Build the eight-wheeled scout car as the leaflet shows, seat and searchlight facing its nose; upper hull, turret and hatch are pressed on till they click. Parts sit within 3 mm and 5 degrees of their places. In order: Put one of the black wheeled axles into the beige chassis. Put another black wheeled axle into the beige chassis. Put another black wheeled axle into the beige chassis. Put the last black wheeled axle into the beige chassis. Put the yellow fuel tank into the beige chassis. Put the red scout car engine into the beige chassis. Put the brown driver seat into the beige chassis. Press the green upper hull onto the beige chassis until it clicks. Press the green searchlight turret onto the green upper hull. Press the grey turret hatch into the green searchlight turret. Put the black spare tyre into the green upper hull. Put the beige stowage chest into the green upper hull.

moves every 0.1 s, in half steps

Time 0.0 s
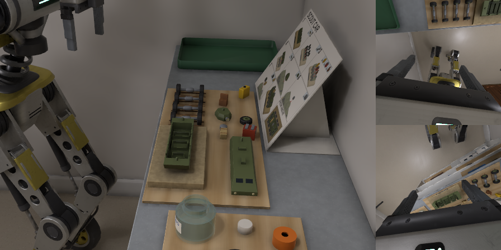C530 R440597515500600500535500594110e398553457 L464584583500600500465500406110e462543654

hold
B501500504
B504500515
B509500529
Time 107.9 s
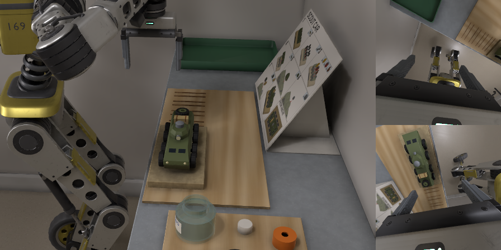C530 R479611508501600500400501506110e445578449 L470584622500600500516500401110e433543682

hold
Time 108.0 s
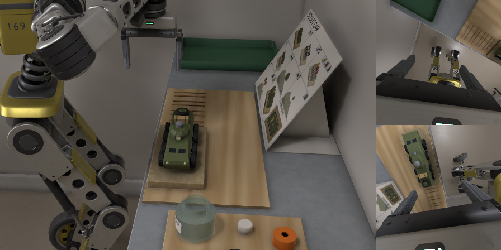C530 R479611508501600500400501506110e445578449 L470584622500600500516500401110e433543682

hold
hold
hold
hold
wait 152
done
